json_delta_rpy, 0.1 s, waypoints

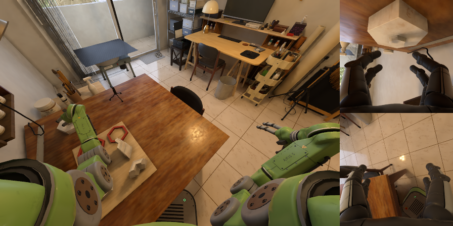R 399 -518 194, 44 -15 -88, -81 -48 -33, 126, tips 18 -74 147, 18 74 147, -18 74 147, -18 -74 147. L 547 721 114, 25 78 -58, -95 31 0, 68, tips 18 42 147, 18 -42 146, -18 -42 146, -18 42 146. Base. Camera 109 3 736, 63 2 -78, 4 -100 0

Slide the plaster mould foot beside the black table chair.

{"right": {"position": {"x": 1.0, "y": 0.7, "z": -0.4}, "index": {"index_x": 0.0, "index_y": -0.1, "index_z": 0.0}, "middle": {"middle_x": 0.0, "middle_y": -0.1, "middle_z": 0.0}}, "left": {"position": {"x": 1.8, "y": 5.3, "z": -2.9}, "thumb": {"thumb_x": 0.0, "thumb_y": 0.1, "thumb_z": 0.0}, "index": {"index_x": 0.0, "index_y": -0.3, "index_z": 0.0}, "middle": {"middle_x": 0.0, "middle_y": -0.3, "middle_z": 0.0}, "ring": {"ring_x": 0.0, "ring_y": 0.3, "ring_z": 0.0}}, "base": {"forward": 0.3, "left": 0.2, "turn_left": -0.1}}
